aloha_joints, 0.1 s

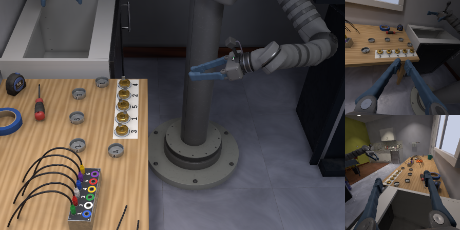R joints -10 44 29 104 -79 83 -96, 471 -379 224, 55 83 -7, 84 -54 10, 124. L joints 16 55 -9 106 -92 79 -75, 514 246 179, 29 -85 -43, -94 -33 2, 13. Camera 1475 758 983, -63 -39 -67, -55 83 4
[0.287, 0.964, -0.154, 1.858, -1.609, 1.374, -1.313, 0.10, -0.169, 0.776, 0.504, 1.819, -1.384, 1.446, -1.674, 1.00]

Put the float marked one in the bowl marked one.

[0.592, 0.864, -0.456, 1.763, -1.830, 1.457, -1.236, 0.10, -0.171, 0.775, 0.506, 1.820, -1.384, 1.445, -1.674, 1.00]
